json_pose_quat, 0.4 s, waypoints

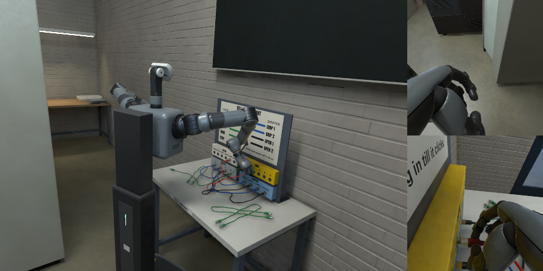R 502 -392 144, 40 -21 -89, -63 -77 -10, 0, tips 16 34 107, 25 55 110, 6 45 64, -14 43 56. L 373 417 224, 23 44 -86, 97 -4 24, 8, tips 17 -29 107, 25 -64 108, 6 -43 74, -13 -40 67. Base. Camera -933 -930 807, 81 51 -27, 55 -83 6
{"right": {"position": [0.502, -0.392, 0.144], "rotation": [0.032, 0.912, -0.337, 0.230], "gripper": 0.000, "thumb": [0.016, 0.034, 0.107], "index": [0.025, 0.055, 0.110], "middle": [0.006, 0.045, 0.064], "ring": [-0.014, 0.043, 0.056]}, "left": {"position": [0.373, 0.417, 0.224], "rotation": [0.076, -0.678, -0.688, -0.249], "gripper": 0.008, "thumb": [0.017, -0.029, 0.107], "index": [0.025, -0.064, 0.108], "middle": [0.006, -0.043, 0.074], "ring": [-0.013, -0.040, 0.067]}, "base": [0.000, 0.000, 0.000]}

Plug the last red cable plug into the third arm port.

{"right": {"position": [0.514, -0.394, 0.147], "rotation": [0.032, 0.912, -0.336, 0.235], "thumb": [0.024, 0.052, 0.098], "index": [0.024, 0.036, 0.093], "middle": [0.006, 0.045, 0.063], "ring": [-0.013, 0.042, 0.057]}, "left": {"position": [0.373, 0.417, 0.223], "rotation": [0.075, -0.678, -0.688, -0.249], "index": [0.026, -0.063, 0.108], "middle": [0.006, -0.043, 0.075]}}
